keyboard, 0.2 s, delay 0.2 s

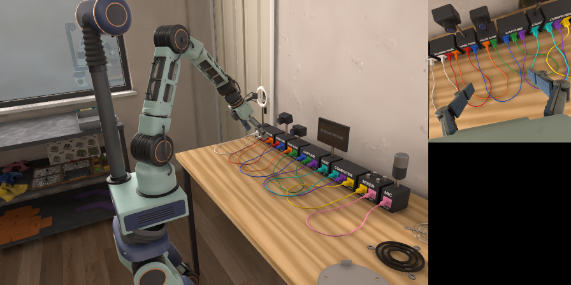R 166 499 1361, 48 85 21, 41 0 -91, 133. Base. Camera 685, -2 36 93, 100 6 0

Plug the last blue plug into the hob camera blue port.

> a1 r1 s1 z5
